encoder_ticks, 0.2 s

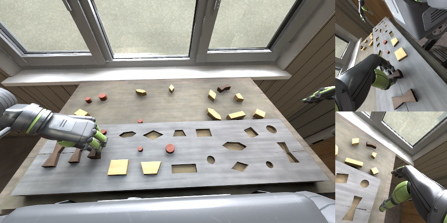R joints 114 113 -75 126 -89 91 -159, 278 -470 161, 1 0 -100, 99 -16 1, 96, tips 15 -12 123, 21 106 124, 4 106 125, -13 107 122, -28 104 102. L joints 95 92 -81 141 126 -69 -41, 234 216 83, 0 -4 -100, -3 100 -4, 9, tips 16 -33 124, 24 -56 126, 6 -58 125, -10 -43 56, -22 -42 51. Torso joints 241. Base. Head -2 51. Camera 95 -4 424, 63 -3 -78, -4 -100 0
3345,3334,1197,3484,1031,3080,244,96,15,-12,123,21,106,124,4,106,125,-13,107,122,-28,104,102,3132,3099,1131,3658,3486,1268,1585,9,16,-33,124,24,-56,126,6,-58,125,-10,-43,56,-22,-42,51,241,0,0,2048,2022,2630

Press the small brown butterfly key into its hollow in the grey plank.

3344,3334,1197,3484,1030,3080,244,96,15,-12,123,21,106,124,4,106,125,-13,107,122,-28,104,102,3118,3111,1119,3663,3474,1290,1573,0,19,-57,115,21,-43,120,5,-46,119,-10,-43,56,-21,-42,51,241,0,0,2048,2022,2630
